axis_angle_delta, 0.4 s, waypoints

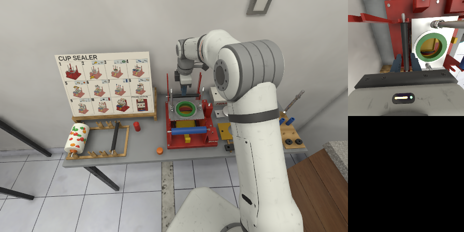R 471 494 174, 0 1 -100, -74 -67 -1, 25. Base. Head 36 53. Camera -17 194 736, 48 35 -80, 59 -81 0

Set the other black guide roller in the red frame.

position: -4.8 3.4 4.0; rotation: -0.10 0.09 0.99 16.0; gripper: 3.3
base: 0.0 0.0 0.0
